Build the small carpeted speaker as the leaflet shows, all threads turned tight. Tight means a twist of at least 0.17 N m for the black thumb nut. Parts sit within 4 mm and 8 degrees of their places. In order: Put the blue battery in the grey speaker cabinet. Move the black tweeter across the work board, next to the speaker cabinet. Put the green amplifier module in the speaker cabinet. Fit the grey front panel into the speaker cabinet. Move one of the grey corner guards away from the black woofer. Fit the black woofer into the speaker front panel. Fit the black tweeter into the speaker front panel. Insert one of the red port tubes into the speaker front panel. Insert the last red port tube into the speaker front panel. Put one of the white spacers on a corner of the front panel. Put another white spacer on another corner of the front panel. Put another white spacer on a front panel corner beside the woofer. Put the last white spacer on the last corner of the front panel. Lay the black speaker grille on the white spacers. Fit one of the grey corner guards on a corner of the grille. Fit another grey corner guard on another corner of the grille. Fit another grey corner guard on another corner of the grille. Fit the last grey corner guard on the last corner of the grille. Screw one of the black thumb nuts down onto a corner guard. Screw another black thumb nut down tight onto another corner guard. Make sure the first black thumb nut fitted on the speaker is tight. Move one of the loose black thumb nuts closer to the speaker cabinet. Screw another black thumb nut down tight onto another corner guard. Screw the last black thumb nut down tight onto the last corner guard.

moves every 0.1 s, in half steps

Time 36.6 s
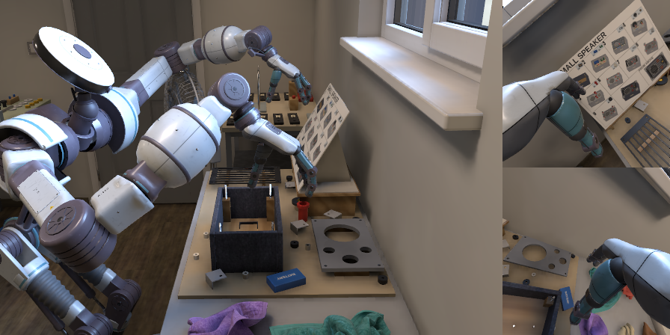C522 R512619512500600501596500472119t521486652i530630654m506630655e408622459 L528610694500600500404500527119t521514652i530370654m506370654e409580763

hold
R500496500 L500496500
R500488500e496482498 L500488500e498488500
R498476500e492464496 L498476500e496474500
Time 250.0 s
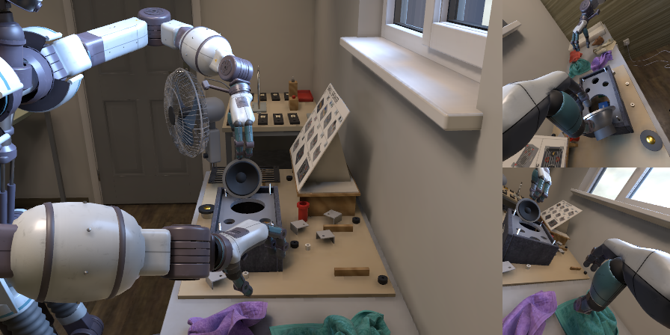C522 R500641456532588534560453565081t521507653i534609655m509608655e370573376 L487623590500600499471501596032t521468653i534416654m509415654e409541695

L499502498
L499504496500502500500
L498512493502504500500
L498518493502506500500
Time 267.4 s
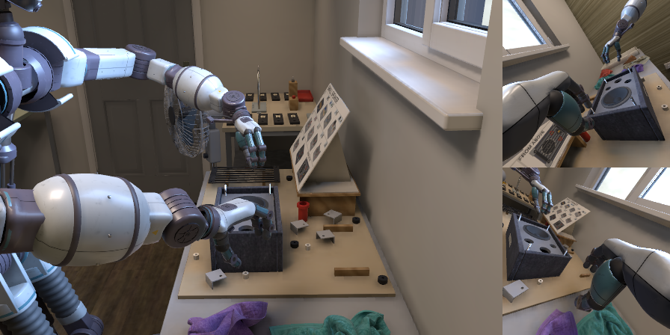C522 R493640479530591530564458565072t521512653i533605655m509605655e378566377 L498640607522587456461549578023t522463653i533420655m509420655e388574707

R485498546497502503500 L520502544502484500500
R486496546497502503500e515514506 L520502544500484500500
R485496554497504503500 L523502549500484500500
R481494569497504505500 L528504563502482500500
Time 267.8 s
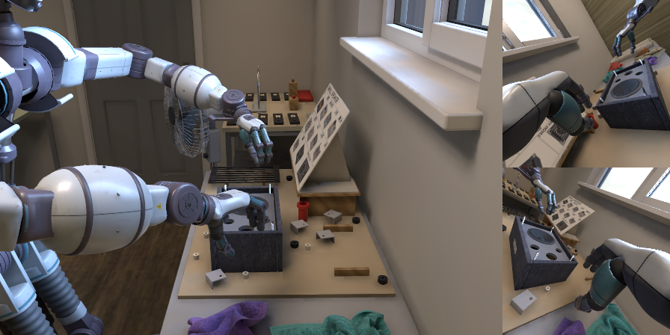C522 R490640488528592527566461564074t521511653i533605655m509605655e382567379 L502640616526587459452548573023t522463653i533420655m509420655e384574709

R477490585495506505500 L535502575502478500500
R473490599492506506500 L534504572502480500500
R470490612492508508500e570532534 L528506563502486500500
R469488618492508508500e585530546 L520502542500492500500
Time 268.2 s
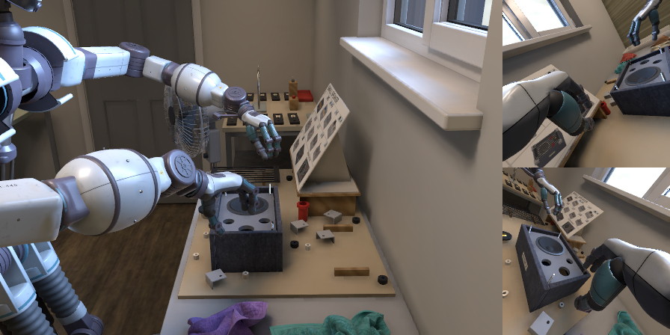C522 R483638511523595521571469563074t521511653i533605655m509605655e393574384 L509641632531588464442547567023t522463653i533420655m509420655e381573710

R467488617492508508500e595530559 L508502516500496500500
R467492617491508510500e602530569
R467488617491508510500e608526580 L500498498
R466492619491510510500e609524593
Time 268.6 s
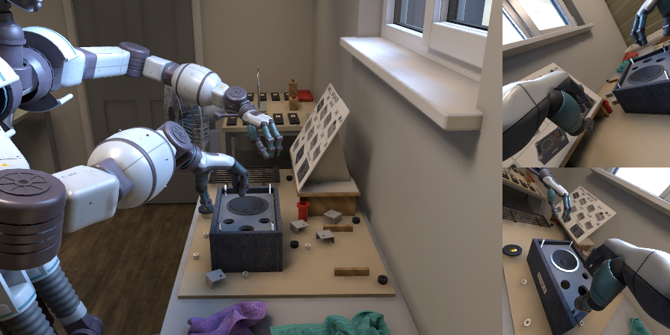C522 R476636536517598513577478560074t521511653i533605655m509605655e414581398 L510641633531588464442547566023t522463653i533420655m509420655e381573710

R466494619491510510500e608522605
R466494621494508509500e605518615
R466500619493508511500e599516624
R467502617491506510500e589516631
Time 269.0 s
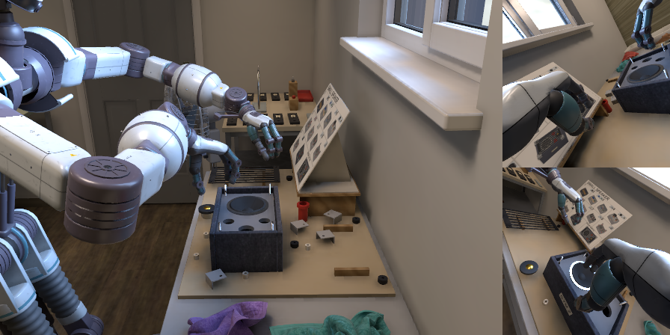C522 R468636561510599507583488555074t521511653i533605655m509605655e436585422 L510641633531588464442547566023t522463653i533420655m509420655e381573710

R467500617494506509500e577512637 L500494500
R465512617494506509500e567518638
R465520617494506507500e556522640
R468530612494506507500e541528634
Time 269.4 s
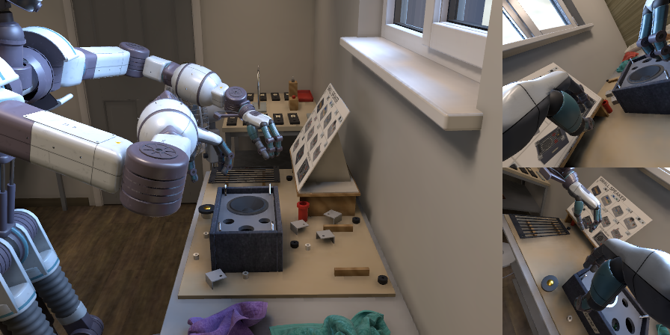C522 R461638585504600502585496552074t521511653i533605655m509605655e451588451 L510641633531588464442547566023t522463653i533420655m509420655e381573710

R470546604496506507500e525536622
R477568577499504506500e509546589
R485586544500502502500e494550548
R494584515500502500500e487548517
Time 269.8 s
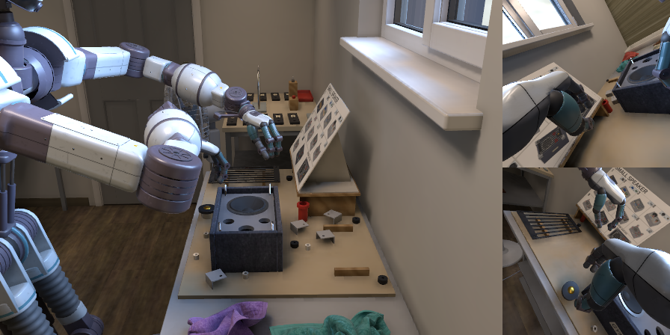C522 R456654600500600499587500549074t521511653i533605655m509605655e453597471 L510641633531588464442547566023t522463653i533420655m509420655e381573710

R500564502e487536503
R501540496
R500520498
R500508500
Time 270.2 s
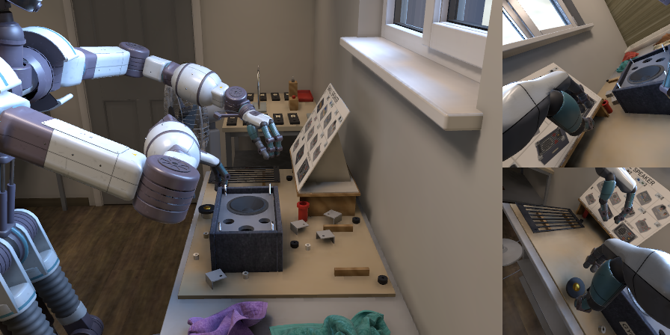C522 R456661600500600500587500549074t521511653i533605655m509605655e452603472 L510641633531588464442547566023t522463653i533420655m509420655e381572710

hold
hold
hold
R500518500
R498536501
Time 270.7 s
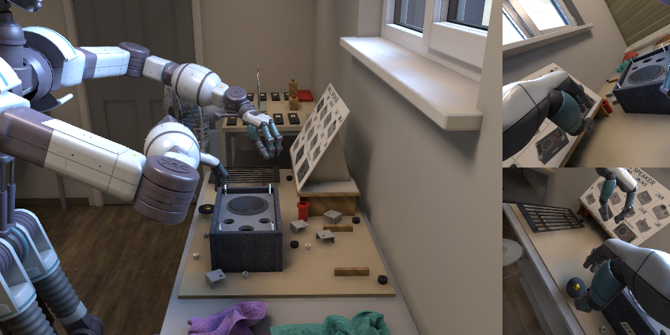C522 R457662600500600500587500549074t521511653i533605655m509605655e451604471 L510641633531588464442547566023t522463653i533420655m509420655e381572710

R497548503500498502500
R500546502e492518500
R500542500e494514500
R498534500
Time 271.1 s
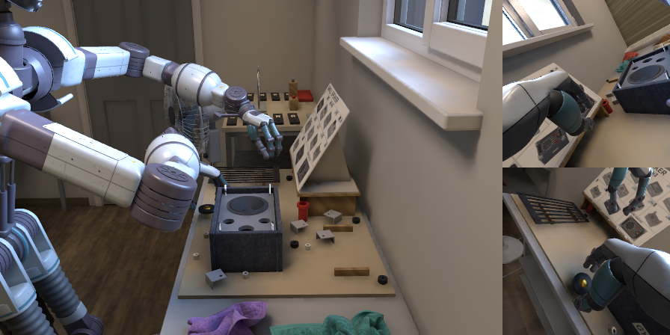C522 R456672600499600500587501549074t521511653i533605655m509605655e449608472 L510641633531588464442547566023t522463653i533420655m509420655e381572710

R498520500
hold
hold
hold
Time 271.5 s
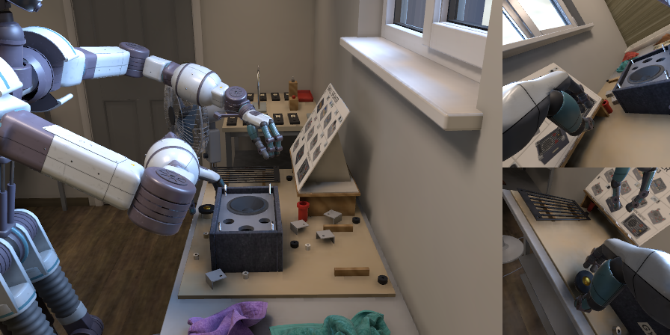C522 R456675600499600500587500550074t521511653i533605655m509605655e449610472 L510641633531588464442547566023t522463653i533420655m509420655e381572710

R500500500500502500500t500502500i500498500m500498500
Rt500505500i500495500m500495500
Rm500495500
Rt500504500i500495500m500495500
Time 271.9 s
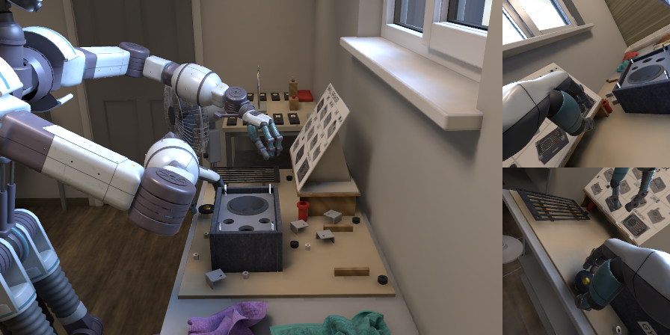C522 R456675600499600500587500549065t521515653i533601655m509601655e449610472 L510641633531588464442547566023t522463653i533420655m509420655e381573710

Rt500504500i500495500m500495500
Rt500504500i500495500m500495500
Rt500504500i500495500m500494500
Rt500504500i500495500m500499500
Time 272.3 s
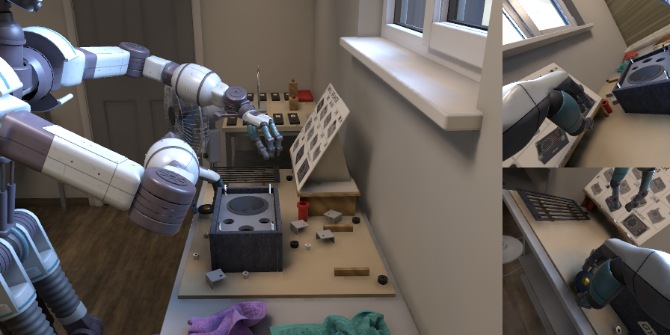C522 R456675600500600500587500549055t522520653i533595655m509595655e449610472 L510641633531588464442547566023t522463653i533420655m509420655e381573710

Rt500504500i500495500
Rt500504500i500495500
Rt500501500i500499500m500497500
Rt500507499i500497499m500495499
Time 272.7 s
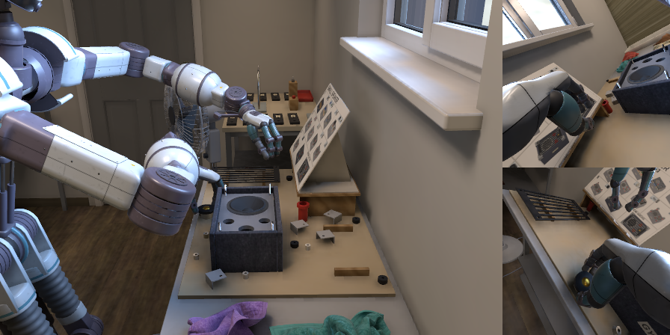C522 R456675600500600500587500549052t521521653i534593655m509594655e449610472 L510641633531588464442547566023t522463653i533420655m509420655e381573710

R500496500t501512498i500495499m500493498
R500472500t501514498i499493499m500493498
R496444499t501514498i499492499m500492498e513470499
R484420490t501514498e516458492
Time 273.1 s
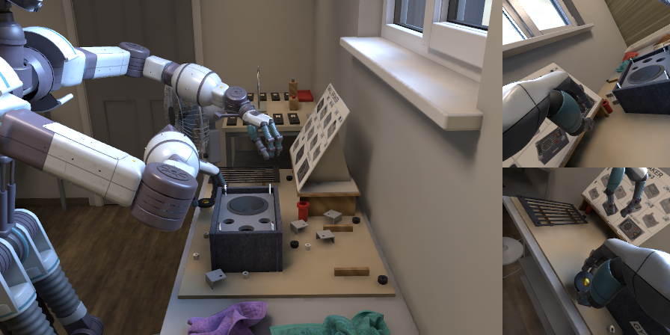C522 R455667600500600500587500549049t521523653i534592655m509593654e450607472 L510641633531588464442547566023t522463653i533420655m509420655e381573710

R473412477e513456483
R478412457e509456463
R492416440e504452443
R507428421500498502500e497452421
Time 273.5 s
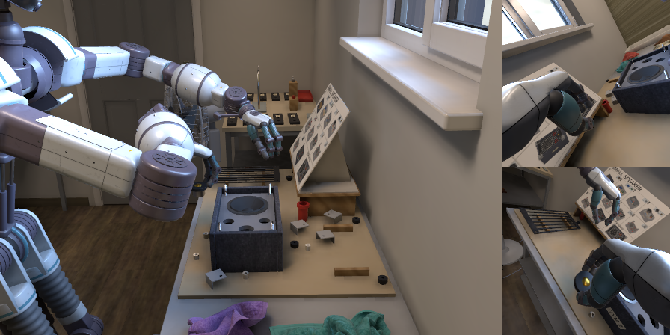C522 R452649590500600500587500549049t522522653i534591655m509592654e452598464 L510641633531588464442547566023t522463653i533420655m509420655e381572710

R521438408e487452404
R533450399e475454393
R542458397e466456388
R548470397e458460388
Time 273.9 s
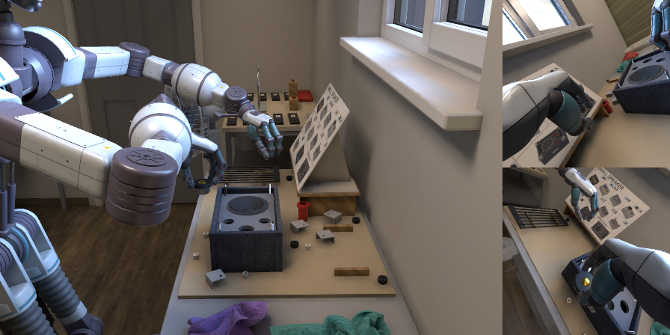C522 R459639569500600500587500550049t522522653i534591655m509592654e447588442 L510641633531588464442547566023t522463653i533420655m509420655e381572710

R553480396e450466393
R558486399e445470400
R564494400e442474409
R569504404
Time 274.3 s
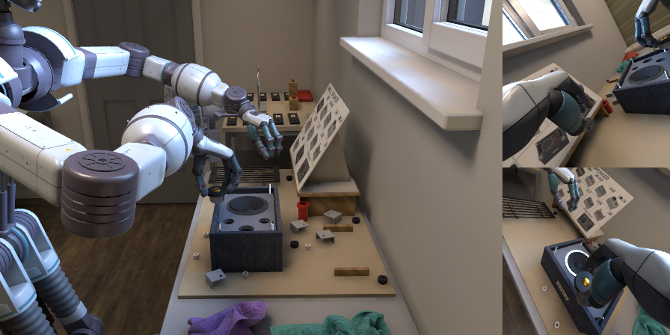C522 R472637547499600500587500550049t522522653i534591655m509592654e436582421 L510641633531588464442547566023t522463653i533420655m509420655e381572710

R574514411
R576526426
R575534440
R556540465e488504489
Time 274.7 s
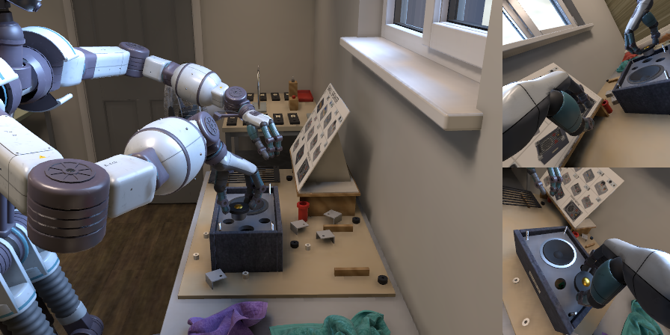C522 R487643533499600500587501550049t522522653i534591655m509592654e427581410 L510641633531588464442547566023t522463653i533420655m509420655e381572710

R535536484498498500500
R517522498
R506510501
hold
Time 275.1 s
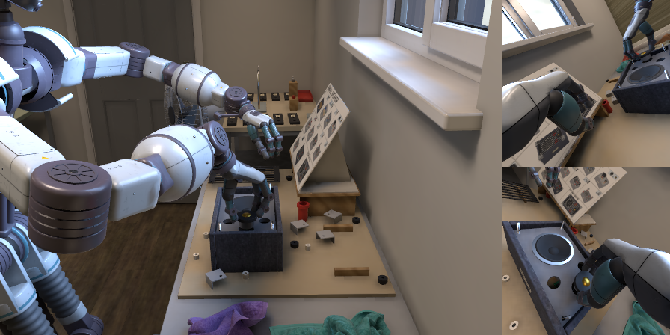C522 R491647532499600499586501551049t522522653i534591655m509592654e427582411 L510641633531588464442547566023t522463653i533420655m509420655e381572710

hold
hold
hold
R500500498499500506500
R499502496495500511500
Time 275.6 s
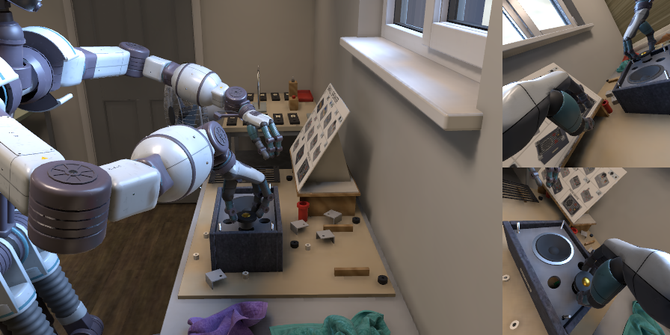C522 R490647532498600499586502551049t522522653i534591655m509592654e427582411 L510641633531588464442547566023t522463653i533420655m509420655e381572710

R500504498493500513500
R502506500492500515500
R501506502493500513500
R503506503496500509500
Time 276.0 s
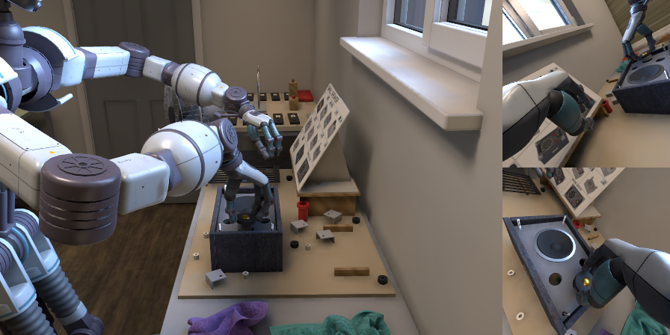C522 R490648531488599494585513550049t522522653i534591655m509592654e431580414 L510641633531588464442547566023t522463653i533420655m509420655e381572710

R503508503
R504506501
R503504503
R507502504
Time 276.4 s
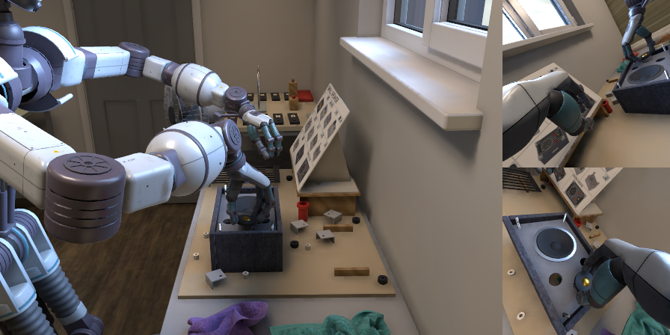C522 R491650532486599493585515550049t522522653i534591655m509592654e432581416 L510641633531588464442547566023t522463653i533420655m509420655e381572710

R507502504
R505500503
R500500500501500496500
R499498498504500491500
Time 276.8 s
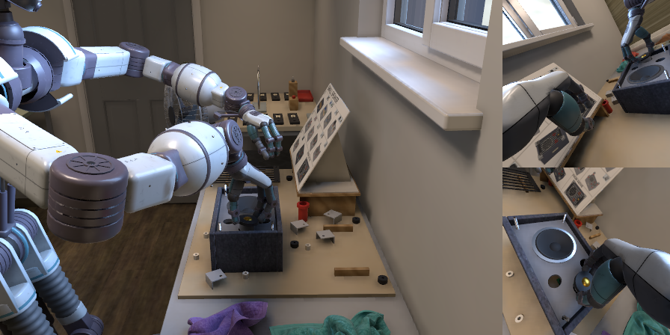C522 R492650532487599494585515550049t522522653i534591655m509592654e432581416 L510641633531588464442547566023t522463653i533420655m509420655e381572710

R495500497507500489500
R494500499507500489500
R495502497504500491500
R495502497504500493500
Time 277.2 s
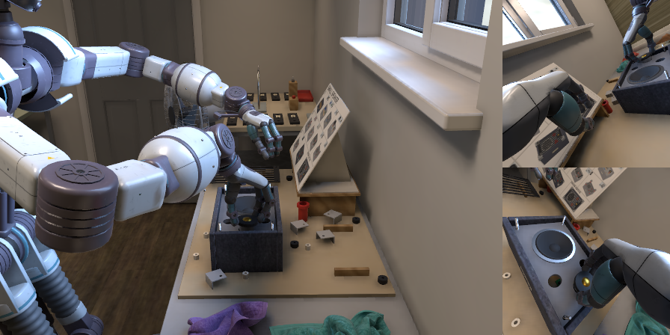C522 R491650532494600497586506551049t522522653i534591655m509592654e428583413 L510641633531588464442547566023t522463653i533420655m509420655e381572710

R496502499505500495500
R496502499503500495500
R495504497503500497500
R495504497501500496500
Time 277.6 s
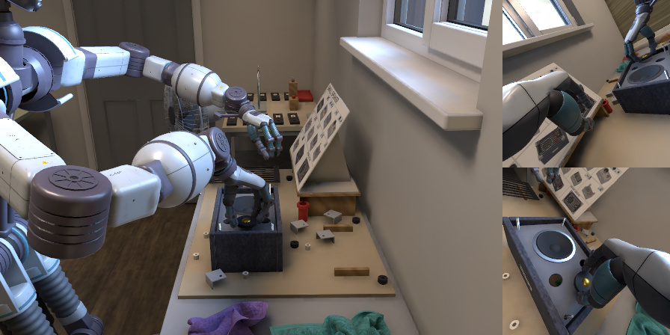C522 R490651531498600500586502551049t522522653i534591655m509592654e426585411 L510641633531588464442547566023t522463653i533420655m509420655e381572710

hold
R500500500500500500500
R500500500
hold
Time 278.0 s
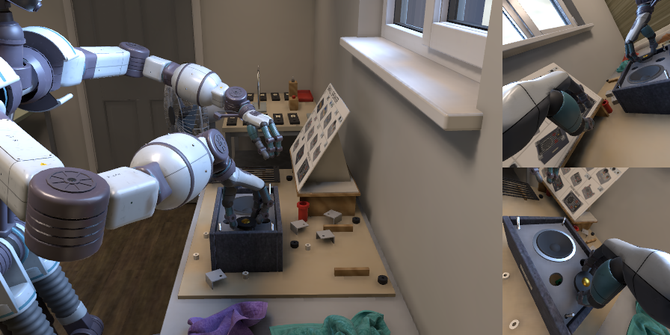C522 R490651531499600500586501551049t522522653i534591655m509592654e426585410 L510641633531588464442547566023t522463653i533420655m509420655e381572710

R500500500t502515498m500494499
R500508500
R500516500e502502500
R500514500
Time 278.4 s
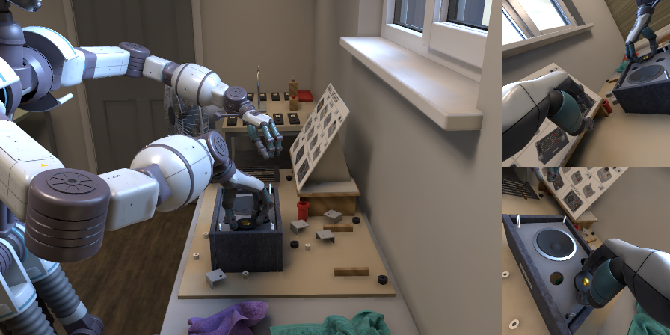C522 R490653531499600500586501551049t522523653i534592655m509592655e426586410 L510641633531588464442547566023t522463653i533420655m509420655e381572710

hold
hold
hold
Rt501511498i499494499m500495499
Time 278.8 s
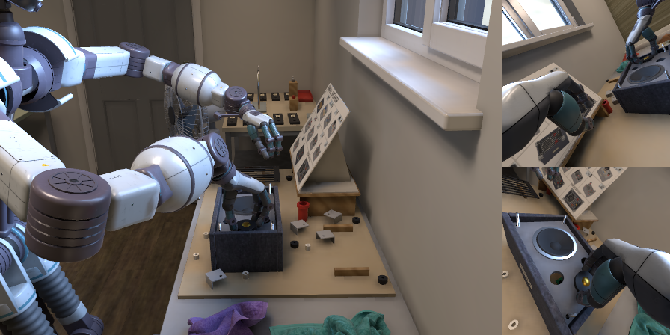C522 R490654531499600500586501551049t522523653i534592655m509592655e426586410 L510641633531588464442547566023t522463653i533420655m509420655e381573710

Rt500504500i500498500m500498500
Rt500499500i500501500m500501500
R500500500
Ri500501500m500501500
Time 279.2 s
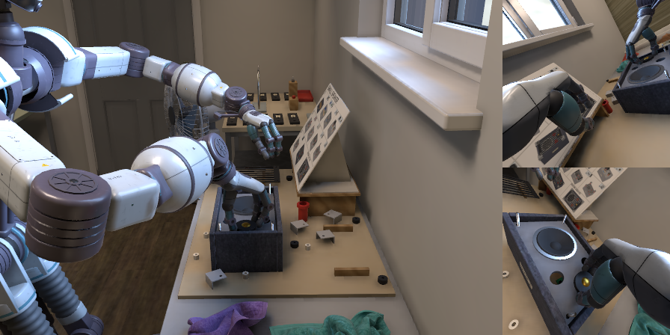C522 R490654531499600500586501551052t522521653i534593655m509594655e426586410 L510641633531588464442547566023t522463653i533420655m509420655e381573710

Rt500499500i500502500m500502500
Rt500497500i500504500m500504500
Rt500493500i500507500m500507500
Ri500507500
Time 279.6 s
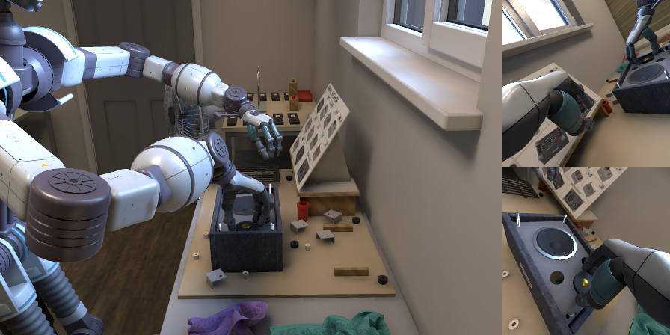C522 R490654531499600500586501551061t522517653i534598655m509599655e426586410 L510641633531588464442547566023t522463653i533420655m509420655e381573710

Rt499496500
Ri500502500
hold
R500498500
R500482500
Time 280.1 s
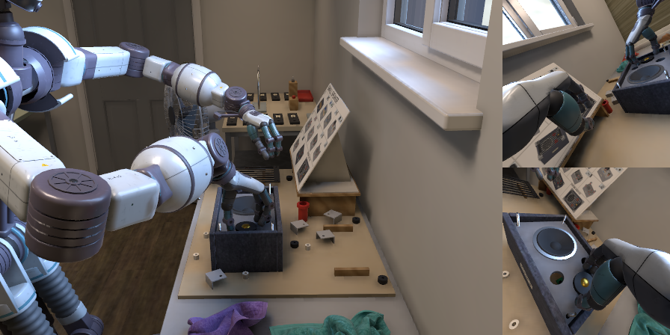C522 R490653531499600500586501551066t521514653i534601655m509601655e426586410 L510641633531588464442547566023t522463653i533420655m509420655e381573710

R500466498
R502456499
R500458500
R501468502
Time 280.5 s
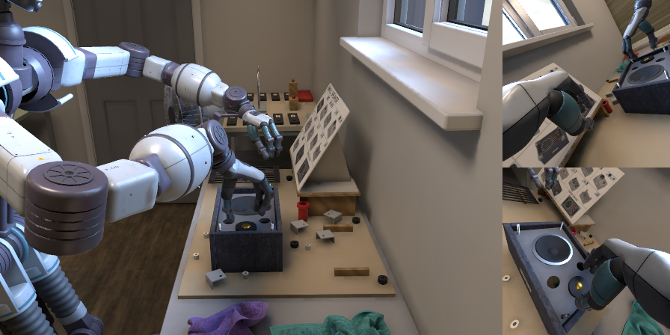C522 R490645531499600500586501551066t521514653i534601655m509601655e426582410 L510641633531588464442547566023t522463653i533420655m509420655e381573710

R500486500
R500498500
hold
hold
R505500522503486497500e508494508
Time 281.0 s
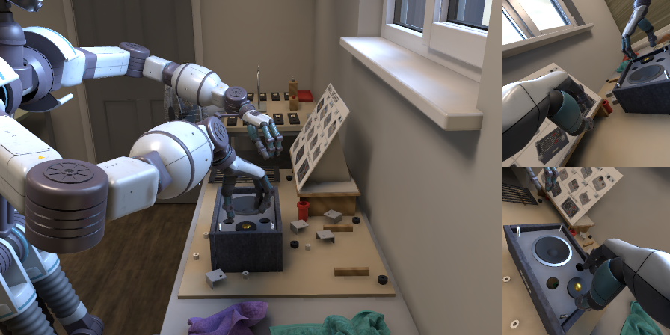C522 R491644531499600500586501551066t521514653i534601655m509601655e426581410 L510641633531588464442547566023t522463653i533420655m509420655e381573710

R510500542503470495500
R514502553506454493500
R516502553508446492500
R516502553512440493500
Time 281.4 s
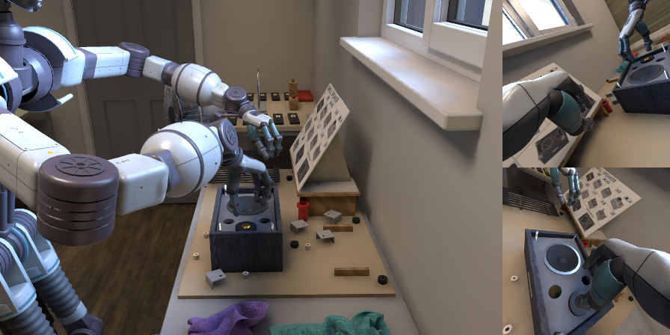C522 R493644541503600504567495574066t521514653i534601655m509601655e430580414 L510641633531588464442547566023t522463653i533420655m509420655e381573710

R516500551512440493500
R516502551512442495500
R516502551514446495500
R517500549513458497500
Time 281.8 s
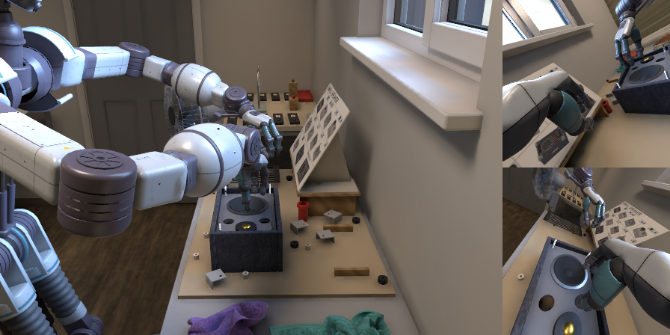C522 R496644553504599514530486594066t521514653i534601655m509601655e436581421 L510641633531588464442547566023t522463653i533420655m509420655e381572710

R515504541509470498500e521522538
R508516525504484499500
R500530506
R496536499
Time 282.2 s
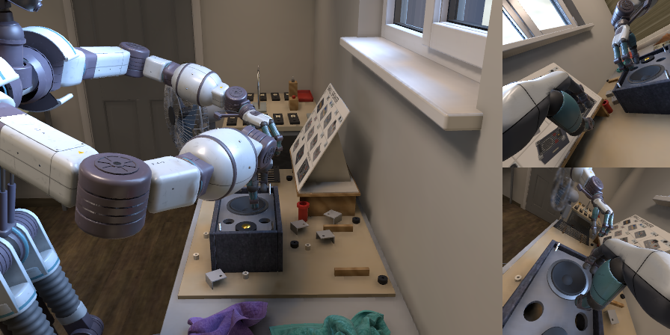C522 R498647559502598518517482597066t521514653i534601655m509601655e438586427 L510641633531588464442547566023t522463653i533420655m509420655e381572710

R498526500500500500500
R500520502
R499520504
R498512508
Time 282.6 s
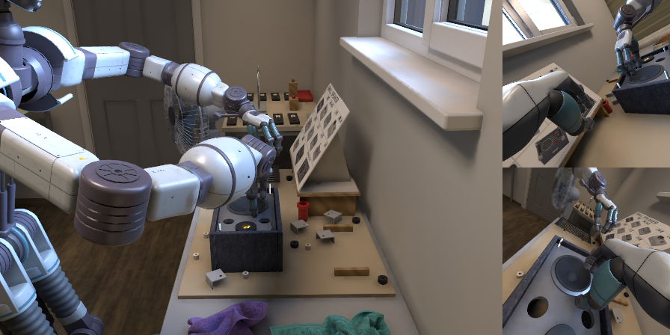C522 R498652559502598518517482597067t521514653i534601655m509601655e438589427 L510641633531588464442547566023t522463653i533420655m509420655e381572710

R498508510
R498508510
R499504504t502502500
R501488496t502504500
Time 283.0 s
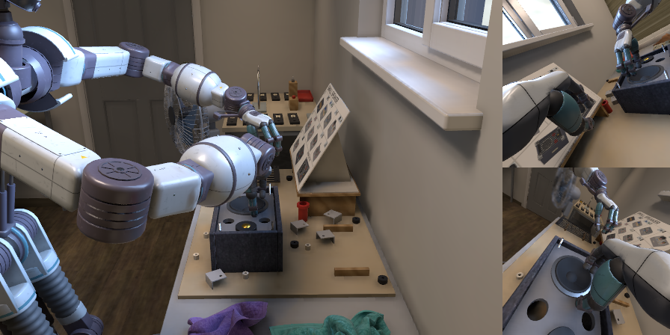C522 R497652560502599517517483597069t520512653i534601655m509601655e439588428 L509641633531588464442547566023t522463653i533420655m509420655e381573710

R504468491t503504500e497482487
R505450487t501502500
R503448488t500499500
R500466492
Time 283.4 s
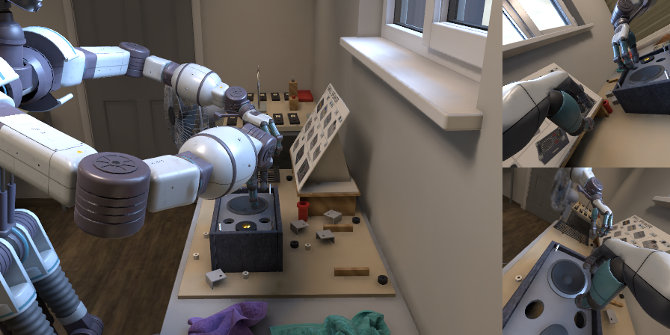C522 R498644558502598518517482597065t522516653i534601655m509601655e438584426 L510641633531588464442547566023t522463653i533420655m509420655e381572710

R501484496
hold
hold
hold
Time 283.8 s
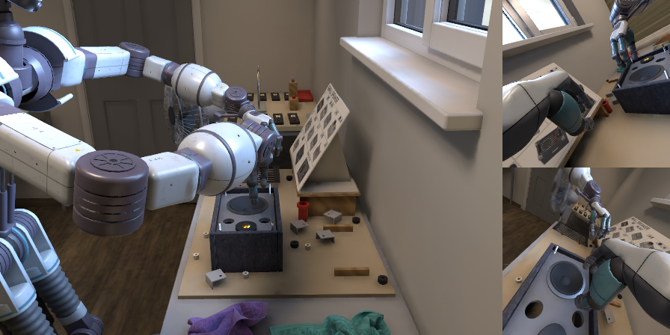C522 R498642557502598518517482597066t522515653i534601655m509601655e438584425 L510641633531588464442547566023t522463653i533420655m509420655e381572710

hold
R518478517499516504500t500502500i500498500m500498500
R541458533500532508500t500505500i500495500m500495500
R558450547500548510500t500509500i500492500m500494500
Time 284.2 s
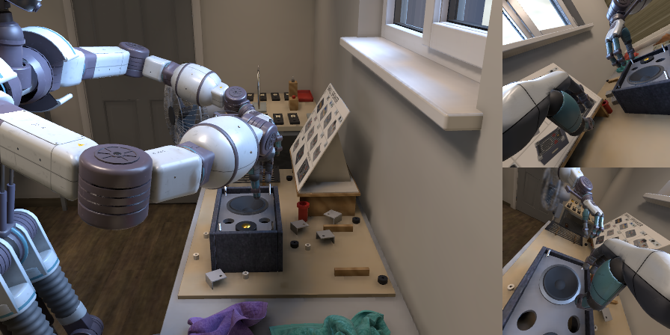C522 R502637560501598518528482594062t522516653i534599655m509599655e441580428 L510641633531588464442547566023t522463653i533420655m509420655e381572710

R563466553501560515500t500505500i500495500m500494500e534478547
R567482556502566515500t500504500i500495500m500494500e527526556
R567500552504570516500t499503500i500496500e525548564
R565522547505574514500
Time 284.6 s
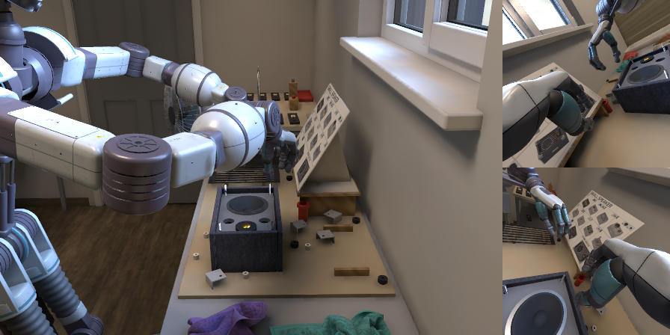C522 R516633572497598519569488572049t522523653i534592655m509591655e447582440 L510641633531588464442547566023t522463653i533420655m509420655e381573710

R557538543507574512500t500502500m500498500
R548558539509574513500t500499500m500500499
R543568535510574511500t500501500
R536582530510572509500m500501500e503568573
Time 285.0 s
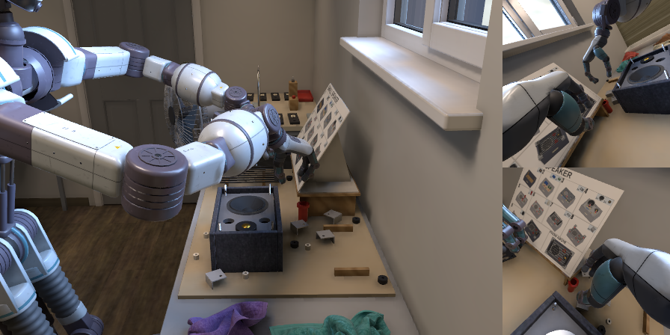C522 R527643580498596527596495526046t521524653i534591655m509590654e451593454 L510641633531588464442547566023t522463653i533420655m509420655e381572710

R531592526511570507500e496570573
R524584520509556504500e493562562
R515570514505538503500
R509542506502520500500
